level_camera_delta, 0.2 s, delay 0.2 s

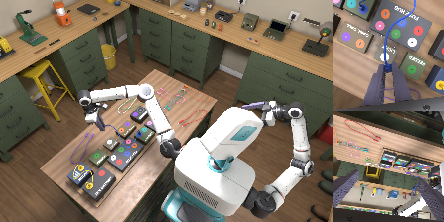R 406 945 740, -72 61 33, -41 0 -91, 128. L -356 1088 765, 13 99 1, 0 1 -100, 16. Base. Camera 1325, 1 77 63, 100 -1 0

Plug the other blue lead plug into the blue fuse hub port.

R500500500 L557497437505455474484
